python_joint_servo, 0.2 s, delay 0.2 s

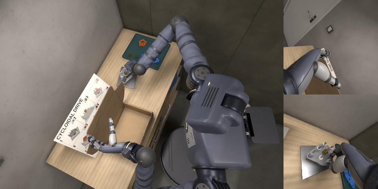R joints 93 80 -124 118 30 -72 110, 447 -463 83, 4 -7 -100, 63 -77 8, 3, tips 16 34 124, 17 58 126, 7 45 63, -10 43 56, -22 42 51. L joints 46 11 -35 140 8 -96 132, 491 7 448, 54 -84 -5, -80 -53 27, 96, tips 15 12 123, 21 -106 124, 4 -106 125, -13 -107 122, -28 -104 102. Torso joints 744. Base. Camera 232 179 1198, 11 -39 -91, -99 -3 -11
right.servo_j([1.617, 1.391, -2.160, 2.064, 0.528, -1.259, 1.924])
right.gripper.move(0.003)
right.move_thumb(0.016, 0.034, 0.124)
right.move_index(0.017, 0.058, 0.126)
right.move_middle(0.007, 0.045, 0.063)
right.move_ring(-0.010, 0.043, 0.056)
right.move_little(-0.022, 0.042, 0.051)
left.servo_j([0.805, 0.199, -0.609, 2.438, 0.137, -1.672, 2.310])
left.gripper.move(0.096)
left.move_thumb(0.015, 0.012, 0.123)
left.move_index(0.021, -0.106, 0.124)
left.move_middle(0.004, -0.106, 0.125)
left.move_ring(-0.013, -0.107, 0.122)
left.move_little(-0.028, -0.104, 0.102)
torso.move(0.744)
base.move(0.000, 0.000, 0.000)

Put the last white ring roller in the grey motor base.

right.servo_j([1.615, 1.390, -2.160, 2.061, 0.528, -1.257, 1.925])
right.move_thumb(0.016, 0.033, 0.124)
right.move_index(0.017, 0.060, 0.126)
right.move_little(-0.021, 0.042, 0.051)
